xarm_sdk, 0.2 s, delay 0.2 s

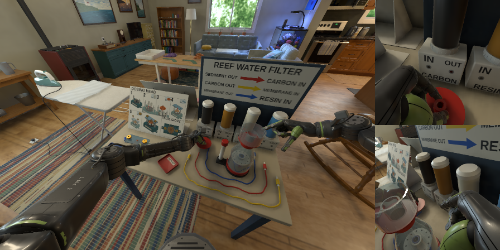R 459 -378 226, -18 73 -66, 97 26 1, 71, tips 16 -12 123, 15 106 124, 6 44 74, -10 40 66, -22 39 59. L 600 -108 46, 14 -63 -76, -98 -20 -1, 7, tips 16 -32 125, 15 -63 125, 7 -44 64, -10 -41 57, -22 -41 52. Base. Head 0 42. Camera 96 -14 627, 75 1 -66, 0 -100 -1
right.set_servo_cartesian([458.6, -378.5, 226.2, 178.8, -48.5, 105.7])
right.set_gripper_position(632)
right.move_thumb(15.5, -11.8, 123.2)
right.move_index(14.8, 105.6, 123.7)
right.move_middle(5.8, 43.7, 74.2)
right.move_ring(-10.1, 40.3, 66.0)
right.move_little(-21.7, 39.4, 59.2)
left.set_servo_cartesian([599.9, -107.7, 46.2, -179.2, -40.2, -78.9])
left.set_gripper_position(62)
left.move_thumb(15.7, -31.6, 124.8)
left.move_index(15.2, -63.1, 125.4)
left.move_middle(6.6, -44.0, 63.6)
left.move_ring(-10.0, -40.9, 57.2)
left.move_little(-21.5, -40.7, 51.7)
base.move(0.0, 0.0, 0.0)
head.move(-0.1, 42.0)

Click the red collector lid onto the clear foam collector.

right.set_servo_cartesian([458.4, -378.4, 226.2, 178.8, -48.5, 105.7])
right.set_gripper_position(634)
right.move_thumb(15.5, -12.0, 123.4)
right.move_index(14.7, 105.7, 123.6)
right.move_middle(5.7, 43.5, 74.6)
right.move_ring(-10.1, 40.3, 66.1)
right.move_little(-21.5, 39.5, 58.5)
left.set_servo_cartesian([599.7, -107.8, 52.7, -179.2, -40.2, -79.0])
left.set_gripper_position(0)
left.move_thumb(17.7, -49.3, 119.1)
left.move_index(18.2, -46.1, 119.8)
left.move_middle(6.6, -45.0, 63.1)
left.move_ring(-10.0, -42.8, 55.8)
left.move_little(-21.4, -41.6, 51.2)
